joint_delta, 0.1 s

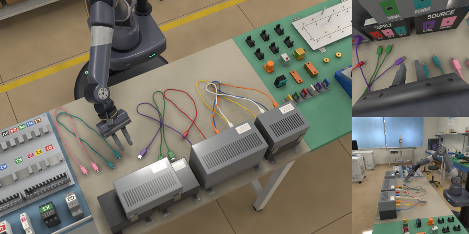R joints 32 37 81 45 39 -73, 606 -226 64, 64 12 -76, 18 -98 -1, 26. Torso joints 356. Base. Camera 1267 -398 1503, -42 24 -88, 46 89 2

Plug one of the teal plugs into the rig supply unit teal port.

R542514485508533449500 B500500500
